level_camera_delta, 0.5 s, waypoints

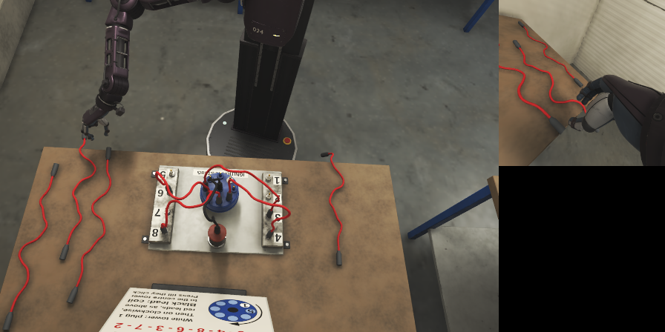R -420 1132 653, 3 96 -27, -94 -6 -34, 34, tips 13 16 104, 20 62 105, 5 62 105, -8 33 56, -18 33 50. Base. Camera 2069, 7 90 44, 100 -8 0

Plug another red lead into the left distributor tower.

R500565490500492501501t500500500i500500500m499500499r500500500l500500500
